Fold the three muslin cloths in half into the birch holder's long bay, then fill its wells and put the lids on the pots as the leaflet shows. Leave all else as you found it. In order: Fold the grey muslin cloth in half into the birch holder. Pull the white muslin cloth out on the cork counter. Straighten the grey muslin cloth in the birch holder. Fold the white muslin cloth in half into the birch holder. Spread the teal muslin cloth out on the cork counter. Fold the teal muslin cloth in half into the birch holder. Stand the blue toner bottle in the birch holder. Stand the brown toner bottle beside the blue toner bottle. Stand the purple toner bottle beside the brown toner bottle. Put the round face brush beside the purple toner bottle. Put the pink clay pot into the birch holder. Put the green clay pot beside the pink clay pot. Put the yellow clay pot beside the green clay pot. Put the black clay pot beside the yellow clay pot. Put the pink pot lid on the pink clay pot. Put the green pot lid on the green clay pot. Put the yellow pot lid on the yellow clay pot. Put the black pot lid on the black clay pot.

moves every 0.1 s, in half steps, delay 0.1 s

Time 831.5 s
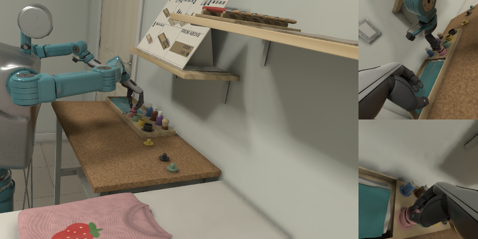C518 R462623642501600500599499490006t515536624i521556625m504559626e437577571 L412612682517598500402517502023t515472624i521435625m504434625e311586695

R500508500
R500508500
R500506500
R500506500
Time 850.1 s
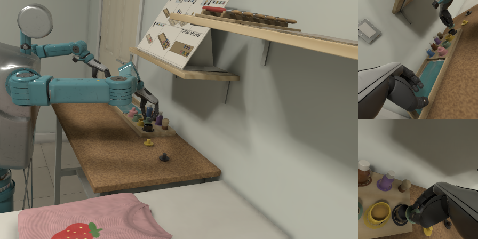C518 R482621601500600500599500489008t516536624i521559624m504558626e459576530 L412612682517598500402517502023t515472624i521435625m504434625e311586695

R460502583
R462502581
R467504571
R472508558e470496558
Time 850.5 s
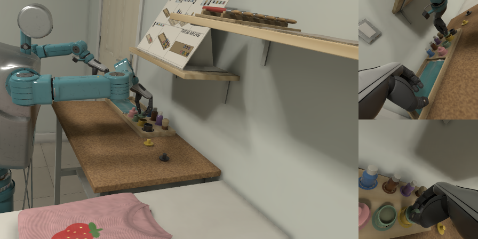C518 R474621618500600500599500489008t516536624i521559624m504558626e454576548 L412612682517598500402517502023t515472624i521435625m504434625e311586695

R479510542e477500542
R486510529e484504527
R493506515
hold
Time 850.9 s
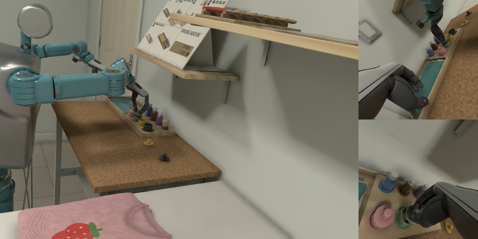C518 R469623628500600500599500489008t516536624i521559624m504558626e448576557 L412612682517598500402517502023t515472624i521435625m504434625e311586695

R500500500
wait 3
R500502500
R502504500t498510497m500491496
R502506500
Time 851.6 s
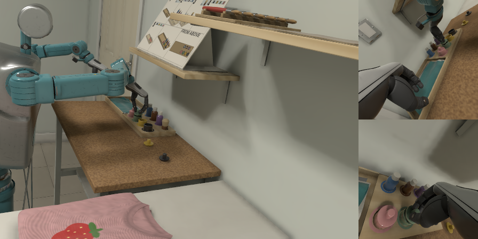C518 R469623628500600500599500489008t516536624i521559624m504558626e448577558 L412612682517598500402517502023t515472624i521435625m504434625e311586695

R500506500
R500506500
R500506500
R500506500
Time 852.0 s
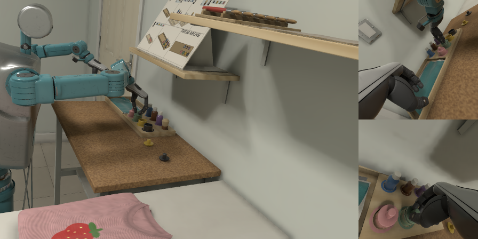C518 R469624628500600500599500489007t516536624i521559624m504558626e448577558 L412612682517598500402517502023t515472624i521435625m504434625e311586695

R500506500
R500508500
R500508500
R500510500
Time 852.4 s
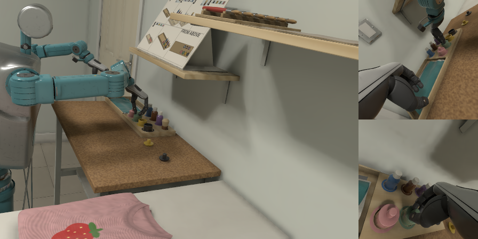C518 R469625629500600500599500489007t516536624i521559624m504557625e448578558 L412611682518598500402518502023t515472624i521435625m504434625e311586695

hold
R500500500
hold
hold
hold
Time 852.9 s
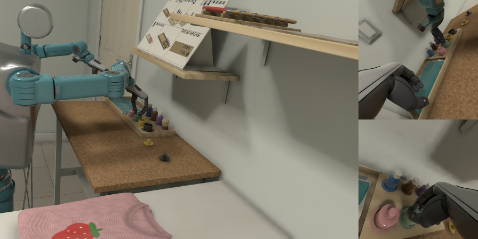C518 R469625629500600500599500489007t516536624i521559624m504557625e448578558 L412612682517598500402517502023t515472624i521435625m504434625e311586695

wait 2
Rt498507498i500499500m501494498
Rt500502500m500499500
Rt500499500i500501500m500501500
R500502500t500499500i500502500m500501500
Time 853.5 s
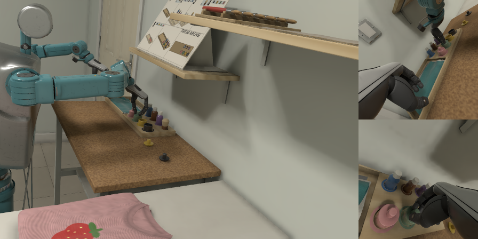C518 R469625629500600500599500489010t516534625i521560624m504559626e448578558 L412612682517598500402517502023t515472624i521435625m504434625e311586695

Rt500498500i500502500m500502500
Rt500497500i500503500m500503500
Rt499492500i500508501m500510500
Rt499489499i500509501m500513499
Rt499489499m500512499
Rt499496500i500502501m501509500
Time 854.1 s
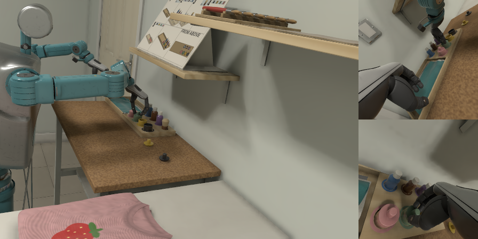C518 R469625629500600500599500489024t516527624i521567625m504567625e448578558 L412612682517598500402517502023t515472624i521435625m504434625e311586695

Rm500501500
Rt500502500m500497500
Rt500502500m500495500
hold
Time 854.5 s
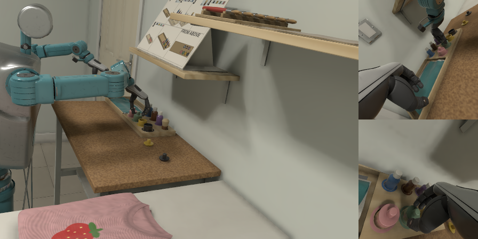C518 R469625629500600500599500489033t515523624i521569626m504572625e448578558 L412612682517598500402517502023t515472624i521435625m504434625e311586695

R500496500
R500486500
R502476496
R507472481
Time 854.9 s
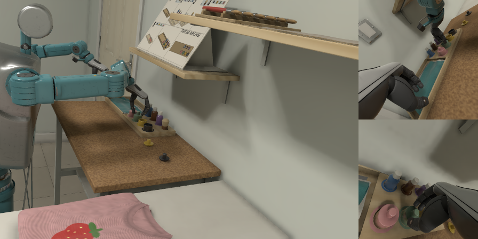C518 R469624628500600500599500489030t515525624i521569626m504569625e448577557 L412612682517598500402517502023t515472624i521435625m504434625e311586695

R515476461
R526488440
R532500425
R534504419498500502500e532498421
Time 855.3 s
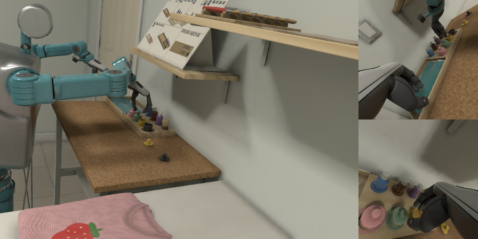C518 R473620619500600500599500489030t515525624i521569626m504569625e454576546 L412612682518598500402518502023t515472624i521435625m504434625e311586695

R534504419
R534504419
R532508417
R530510418
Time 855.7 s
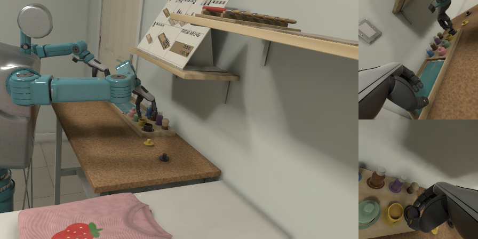C518 R480620604500600500599500489030t515525624i521569626m504569625e459576533 L412612682518598500402518502023t515472624i521435625m504434625e311586695

R526514418e508504417
R522520418e504506417
R516524423e500512422
R513524433e497512432
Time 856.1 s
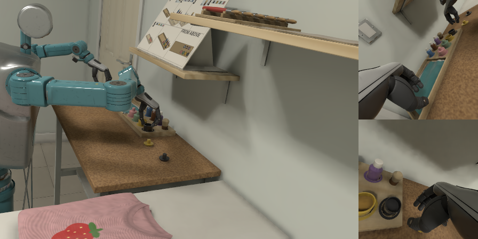C518 R486624584500600500599500489030t515525624i521569626m504569625e461579512 L412612682518598500402518502023t515472624i521435625m504434625e311586695

R512518445
R509514459
R504510472
R501506486
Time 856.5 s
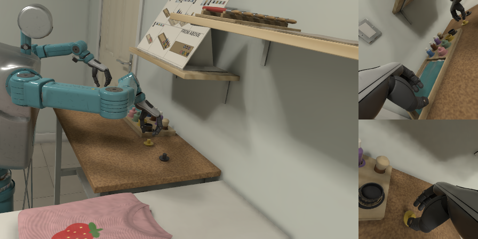C518 R488628574500600500599500489030t515525624i521569626m504569625e460580504 L412611682518598500402518502023t515472624i521435625m504434625e311586695

hold
hold
R502504500
R504510498
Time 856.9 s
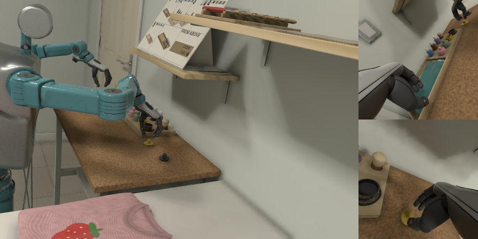C518 R488628572500600500599500489030t515525624i521569626m504569625e460580502 L412612682517598500402517502023t515472624i521435625m504434625e311586695

R504516498
R502520498502500498500
R502522500
R500522500
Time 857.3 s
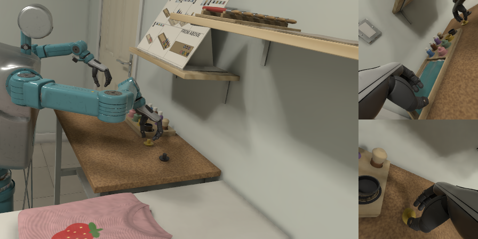C518 R489632572500600500599500489030t515525624i521569626m504569625e459582501 L412612682517598500402517502023t515472624i521435625m504434625e311586695

R500518500
R500514500
hold
hold
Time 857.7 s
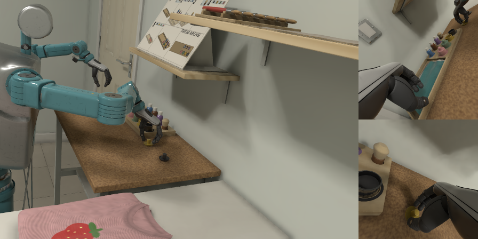C518 R489635572500600500599500489030t515525624i521569626m504569625e459584501 L412612682517598500402517502023t515472624i521435625m504434625e311586695

hold
Rt500504500i500494499m500496500
hold
Ri500494500m500496500
Rt500504500i500496500m500496500
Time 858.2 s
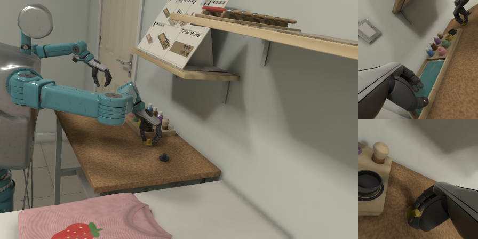C518 R489636572500600500599500489022t515528624i521564625m504566625e459584501 L412612682517598500402517502023t515472624i521435625m504434625e311586695

Ri500496500m500496500
Rt500504500i500495500m500496500
Rt500504500i500496500m500496500
Rt500504500i500496500m500496500
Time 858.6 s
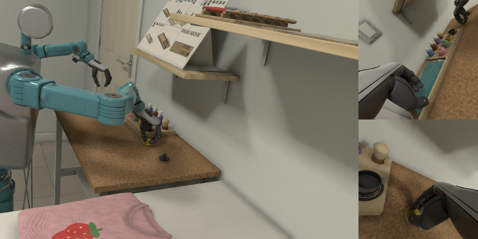C518 R489635572500600500599500489012t515532624i521558625m504561625e459584501 L412612682517598500402517502023t515472624i521435625m504434625e311586695

Rt500504500i500495500m500496500
Rt500499500i499500500m500496500
Rt500503499i500498499m500500499
Rt500509497i499495498m500499499
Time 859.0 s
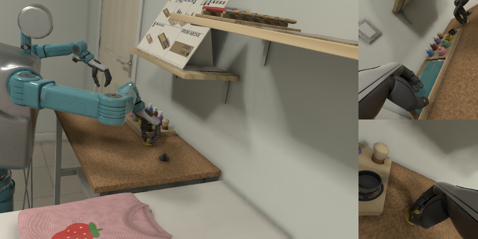C518 R489635572500600500599500489010t515532625i521557626m504558625e459584501 L412612682517598500402517502023t515472624i521435625m504434625e311586695

Rt501513496i500493497
Rt501509497i500495498m500498499
Ri500494498m500497499
Rt501508498
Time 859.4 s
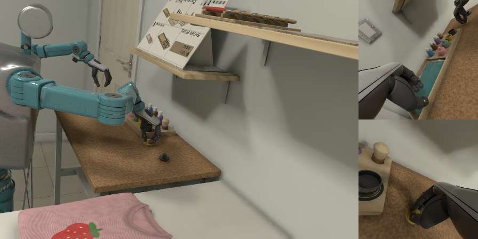C518 R489635572500600500599500489008t515535624i521556625m504559625e459584501 L412612682517598500402517502023t515472624i521435625m504434625e311586695

Rm500496499
hold
Rt501509497
hold
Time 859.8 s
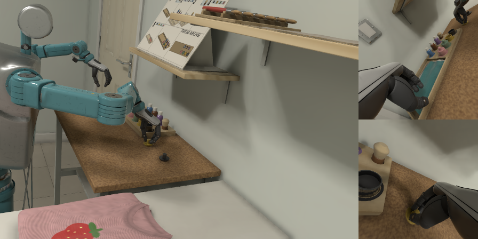C518 R489635572500600500599500489007t515535624i522556625m504558625e459584501 L412612682517598500402517502023t515472624i521435625m504434625e311586695

Rt501510497i499494498
Rm501496498
hold
hold
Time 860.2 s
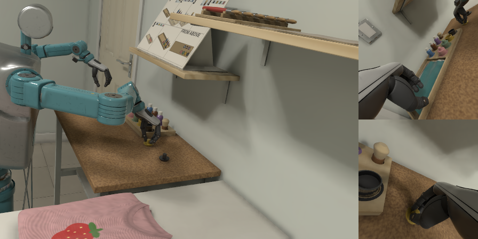C518 R489635572500600500599500489007t515535624i521556625m504558625e459584501 L412612682517598500402517502023t515472624i521435625m504434625e311586695

R500488500t501511497
R500474502i499493497
R500458504
R499450508m500495498e501470512
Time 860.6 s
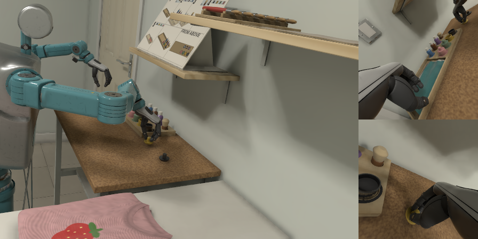C518 R489631572500600500599500489007t515535624i521556625m504558625e459582501 L412612682517598500402517502023t515472624i521435625m504434625e311586695

R492450533498500502500
R488458559
R486470577
R484482581
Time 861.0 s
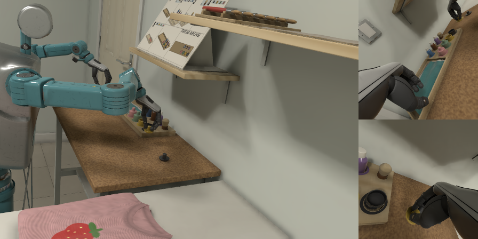C518 R487622581499600499599501489007t515535624i521556625m504558625e460578508 L412612682517598500402517502023t515472624i521435625m504434625e311586695

R480490584
R480494584e492492583
R478498584e488492583
R478500582e484496579
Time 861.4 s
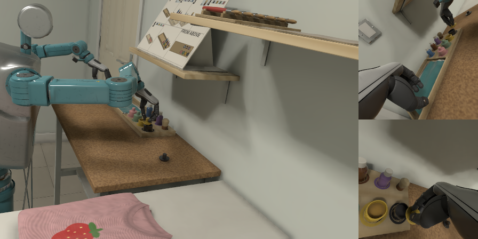C518 R483620598499600499599501489007t515535624i521556625m504558625e460576526 L412611682517598500402517502023t515472624i521435625m504434625e311586695

R479506572e483502569
R480506558e484504553
R483510541e487504539
R488510529
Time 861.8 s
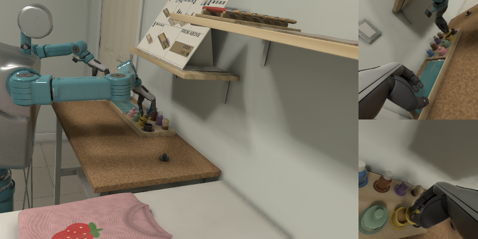C518 R478621612499600499599501489007t515535624i521556625m504558625e456576541 L412612682517598500402517502023t515472624i521435625m504434625e311586695

R493506515
hold
R500500500
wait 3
R500502502
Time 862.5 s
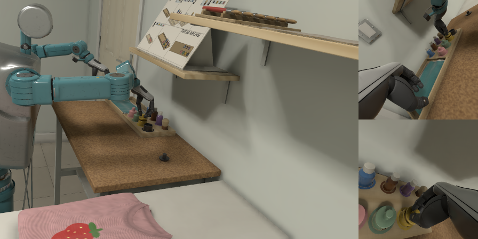C518 R477623615499600499599500489007t515535624i521556625m504558625e455577545 L412612682517598500402517502023t515472624i521435625m504434625e311586695

R500504502
R500506502
R500506500
R500506500
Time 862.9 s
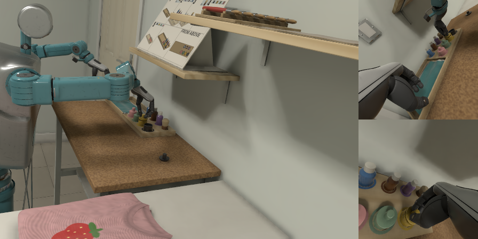C518 R477624616499600499599501489007t515535624i521556625m504558625e455577545 L412612682517598500402517502023t515472624i521435625m504434625e311586695

R500506500
R500506500
R500506500
R500506498
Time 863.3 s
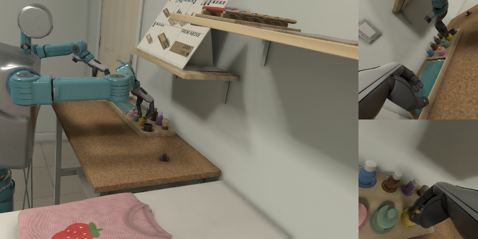C518 R477625616499600499599500489007t515535624i521556625m504558625e455578545 L412612682517598500402517502023t515472624i521435625m504434625e311586695

R500506498
R500508500
R500508500
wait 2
R500500500500500500500i500494498
hold
